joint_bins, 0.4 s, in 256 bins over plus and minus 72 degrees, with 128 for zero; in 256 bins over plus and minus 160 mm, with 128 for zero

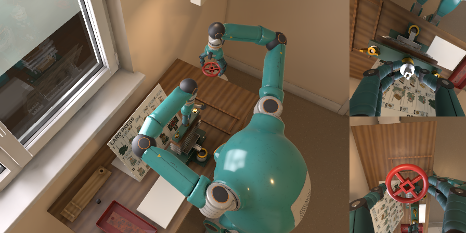R joints 119 98 -67 111 -65 107 44, 409 -342 378, -1 -1 -100, -100 -1 1, 85, tips 0 -52 145, 12 50 147, -12 49 147. L joints 124 30 -67 99 -77 100 -151, 384 -65 298, 1 4 -100, -37 93 3, 20, tips 0 20 145, 12 -18 146, -12 -16 146. Torso joints 409. Base. Camera -7 602 1511, 31 -45 -84, -84 -55 -1

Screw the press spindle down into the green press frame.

128 128 128 128 128 128 128 142 128 128 128 128 128 128 128 128 128 130 130 126 130 130 125 171 48 128 151 138 128 112 134 128 114 133 128 128 128 128
